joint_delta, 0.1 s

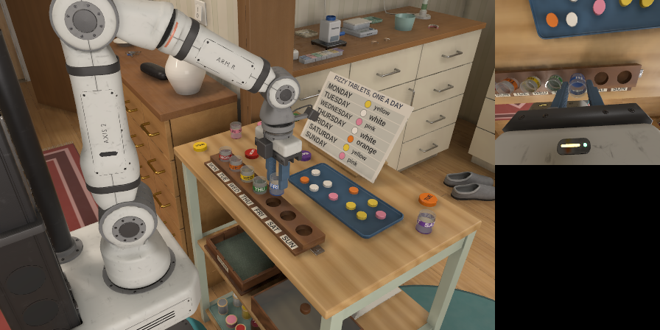R joints 16 -5 128 0 56 -16, 384 -91 82, 1 0 -100, 0 -100 0, 34. Torso joints 319. Base. Camera -87 -713 627, 45 71 -54, 84 -54 -2

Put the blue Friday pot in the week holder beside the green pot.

R506500527497475495494 B500500500
